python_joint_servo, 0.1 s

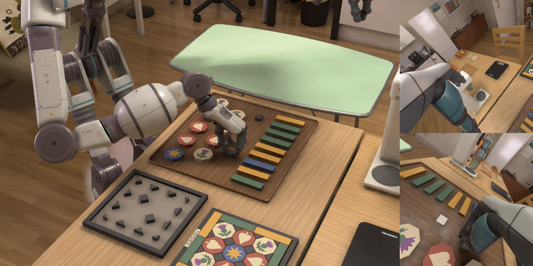R joints 59 24 -65 117 14 -83 51, 575 90 27, 0 0 -100, 93 36 0, 9, tips 21 37 153, 24 77 155, 9 55 93. L joints 93 49 -31 106 58 -105 33, 740 325 499, 0 0 -100, -100 0 0, 119, tips 22 14 152, 30 -130 154, 6 -130 154. Torso joints 465. Camera 1594 -889 1135, -62 52 -59, 65 76 -1
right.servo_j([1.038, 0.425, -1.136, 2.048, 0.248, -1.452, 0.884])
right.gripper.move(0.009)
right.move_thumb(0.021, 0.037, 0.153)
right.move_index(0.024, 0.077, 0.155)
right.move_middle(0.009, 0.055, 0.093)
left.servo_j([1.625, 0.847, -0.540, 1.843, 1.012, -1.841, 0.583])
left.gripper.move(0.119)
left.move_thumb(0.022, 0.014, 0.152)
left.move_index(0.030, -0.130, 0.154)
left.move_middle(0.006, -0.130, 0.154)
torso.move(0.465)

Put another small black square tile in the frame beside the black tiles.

right.gripper.move(0.000)
right.move_thumb(0.022, 0.045, 0.151)
right.move_index(0.024, 0.070, 0.152)
right.move_middle(0.009, 0.054, 0.089)
